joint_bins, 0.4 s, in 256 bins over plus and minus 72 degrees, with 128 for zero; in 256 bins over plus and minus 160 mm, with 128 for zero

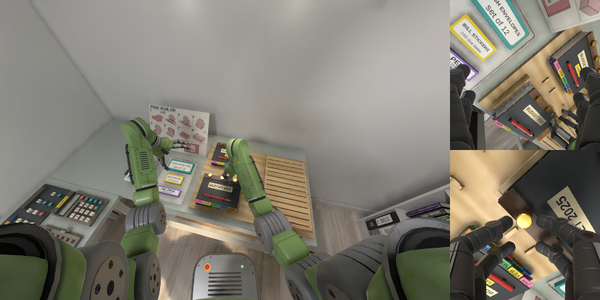R joints -19 1 40 68 131 134 22, 509 -48 122, 4 3 -100, -61 79 0, 27, tips 18 -22 147, 18 21 147, -18 21 146, -18 -21 147. L joints 15 3 48 71 144 143 -112, 570 240 235, 24 -28 -93, 59 -72 37, 126, tips 18 74 147, 18 -74 147, -18 -74 147, -18 74 147. Torso joints 798. Base. Camera 110 0 840, 63 -1 -77, -1 -100 0

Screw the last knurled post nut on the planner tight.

129 121 141 119 134 128 41 55 128 128 128 128 128 128 128 128 128 128 128 128 128 128 128 128 128 128 128 255 128 128 128 128 128 128 128 128 128 128 128 128 128 128 128 128
